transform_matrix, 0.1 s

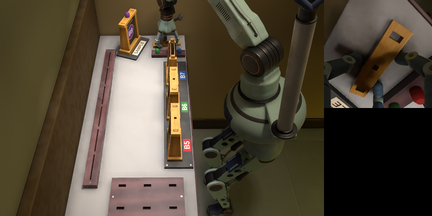R 316 -441 18, 0 0 -100, -15 99 0, 58, tips 0 -37 147, 33 19 146, -32 19 146. Base. Camera 336 952 1095, 0 -66 -75, -100 0 -1
matrix: -0.989 -0.147 0.002 0.316 -0.147 0.989 0.000 -0.441 -0.002 -0.001 -1.000 0.018; gripper: 0.058; thumb: 0.000 -0.037 0.147; index: 0.033 0.019 0.146; middle: -0.032 0.019 0.146
base: 0.000 0.000 0.000

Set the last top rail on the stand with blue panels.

matrix: -0.989 -0.147 0.002 0.317 -0.147 0.989 0.000 -0.441 -0.002 -0.001 -1.000 0.013; gripper: 0.059
